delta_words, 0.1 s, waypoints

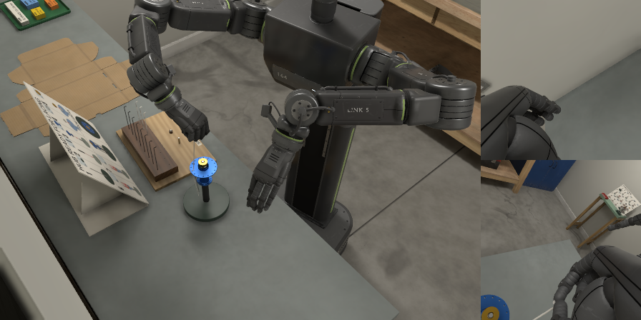R -107 830 785, 0 100 1, 92 1 -39, 0, tips 12 32 90, 17 41 91, 6 37 57, -9 35 50, -18 34 46. L 56 808 610, 0 100 0, 59 0 80, 81, tips 13 10 103, 18 -89 104, 3 -90 105, -11 -90 102, -24 -88 86. Base. Camera 1155, 0 76 65, 100 0 0

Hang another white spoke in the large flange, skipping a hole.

R right 3 down 14 near 3 tipaway 0t504504498i500497498m500500499r500500500l500500500 L right 0 B500500500
